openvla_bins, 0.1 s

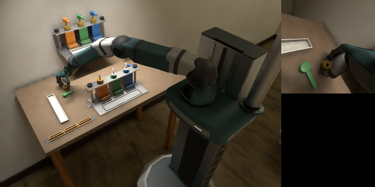R -457 -41 1311, -2 74 67, -88 -33 34, 30, tips 15 22 124, 21 66 125, 4 67 125. Base. Camera 1720, 2 -74 -67

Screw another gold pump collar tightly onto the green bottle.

128 127 128 128 128 128 36 128 129 128 128 127 128 128 127 128 128 128 128
